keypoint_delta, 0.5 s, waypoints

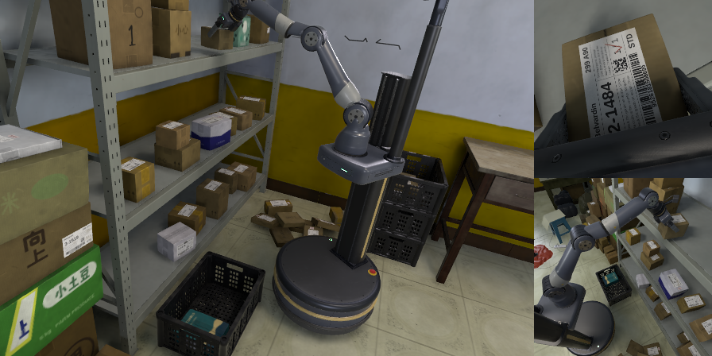R -213 164 1758, -59 70 41, 57 0 82, 101. Camera 1517, 5 45 89, 99 -12 0

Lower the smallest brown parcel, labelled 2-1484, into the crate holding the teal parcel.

R629502453503500493488499492
